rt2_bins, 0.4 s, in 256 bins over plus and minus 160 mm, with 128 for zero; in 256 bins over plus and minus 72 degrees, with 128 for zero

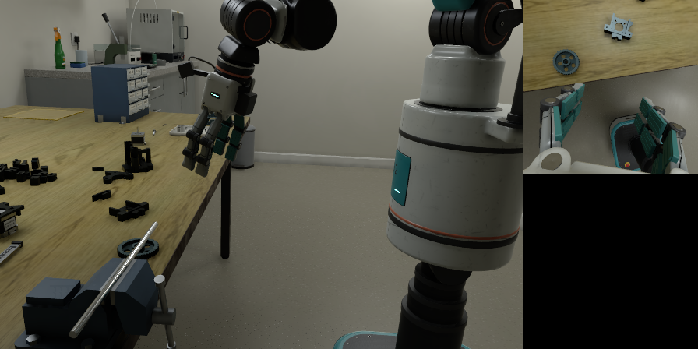R 550 249 155, 25 -16 -95, -38 -93 5, 89. Camera 415 1008 362, 5 -95 -30, -100 -7 4

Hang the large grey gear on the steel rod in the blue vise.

0 193 172 85 128 120 120 74
